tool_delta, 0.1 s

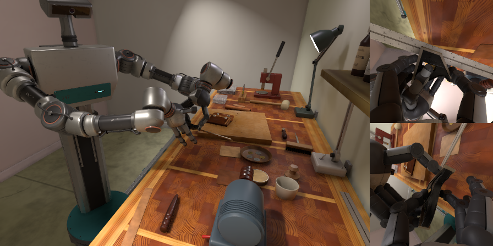R 15 362 804, 48 63 61, 4 67 -74, 9, tips 0 -14 143, 23 78 145, 0 13 145, -23 78 145. L 19 356 806, -39 78 -49, 88 17 -44, 67, tips 0 45 145, 23 -34 146, 0 -40 146, -23 -46 146. Base. Camera 512, 0 40 91, 100 0 0

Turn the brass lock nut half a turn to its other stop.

R499500499500500500491t500506497i500500500m500489495r500500500 L500500499500500500485t500467494i500512497m500517497r500524497 B500500500
